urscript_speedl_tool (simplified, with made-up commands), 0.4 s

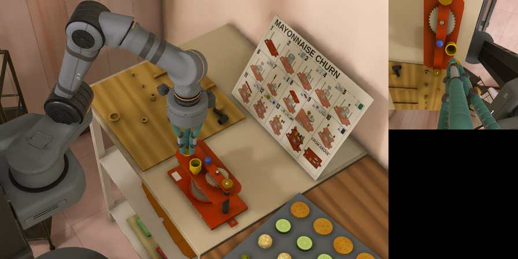R -14 1253 973, -1 100 0, -5 0 -100, 12. Base. Camera 2265, 0 77 64, 100 0 0

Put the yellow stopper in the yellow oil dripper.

speedl(in_tool([0.047, 0.031, 0.032, 0.00, 0.00, 0.00]), a=5)
rq_move(242)
set_base([0.000, 0.000, 0.000])
